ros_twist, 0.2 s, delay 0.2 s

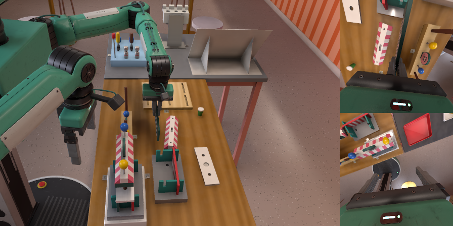R 392 -274 357, 0 0 -100, 0 -100 0, 110. L 531 131 137, -1 1 -100, -98 -18 1, 6. Base. Camera 604 -783 890, -2 77 -63, 99 8 7

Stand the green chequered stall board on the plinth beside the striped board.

right_twist: {linear: {x: 0.000, y: -0.002, z: 0.000}, angular: {x: 0.00, y: 0.00, z: 0.00}}
right_gripper: {position: 0.110}
left_twist: {linear: {x: 0.056, y: -0.237, z: 0.024}, angular: {x: 0.00, y: 0.00, z: 0.00}}
left_gripper: {position: 0.000}
cmd_vel: {linear: {x: 0.000, y: 0.000}, angular: {z: 0.00}}
